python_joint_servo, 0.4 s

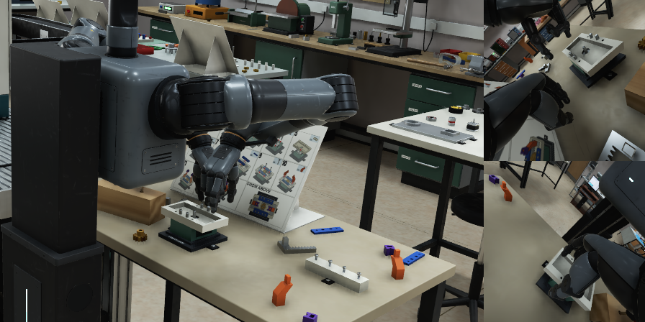R joints 86 44 -99 101 -58 84 53, 329 -45 105, -1 0 -100, -98 -19 1, 47, tips 17 2 124, 27 87 125, 6 44 75, -13 40 67. L joints 77 73 -98 126 107 -32 -44, 420 96 52, 0 0 -100, 9 100 0, 19, tips 17 -29 123, 25 -64 125, 6 -64 125, -13 -41 67. Torso joints 701. Base. Camera -892 -1221 734, 71 64 -29, 69 -72 8
right.servo_j([1.499, 0.763, -1.724, 1.764, -1.013, 1.466, 0.928])
right.gripper.move(0.047)
right.move_thumb(0.017, 0.002, 0.124)
right.move_index(0.027, 0.087, 0.125)
right.move_middle(0.006, 0.044, 0.075)
right.move_ring(-0.013, 0.040, 0.067)
left.servo_j([1.349, 1.267, -1.714, 2.200, 1.860, -0.556, -0.770])
left.gripper.move(0.019)
left.move_thumb(0.017, -0.029, 0.123)
left.move_index(0.025, -0.064, 0.125)
left.move_middle(0.006, -0.064, 0.125)
left.move_ring(-0.013, -0.041, 0.067)
torso.move(0.701)
base.move(0.000, 0.000, 0.000)

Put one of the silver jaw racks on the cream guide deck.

right.servo_j([1.500, 0.849, -1.775, 1.665, -1.168, 1.628, 0.508])
right.gripper.move(0.023)
right.move_thumb(0.017, 0.018, 0.124)
right.move_index(0.026, 0.068, 0.125)
left.move_index(0.025, -0.065, 0.125)
